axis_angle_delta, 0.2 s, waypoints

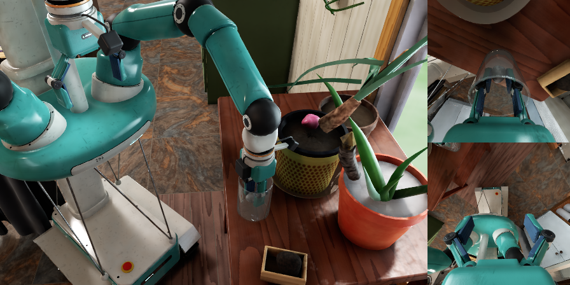R 417 -117 374, 0 0 -100, 0 -100 0, 96. L 621 99 60, -1 0 -100, 94 -34 -1, 28. Camera 910 -362 711, -50 55 -67, 75 66 -2

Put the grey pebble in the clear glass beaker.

right position: 0.0 0.0 0.0
left position: 0.1 0.0 -1.5; rotation: -0.13 -0.98 -0.14 0.2; gripper: 1.4
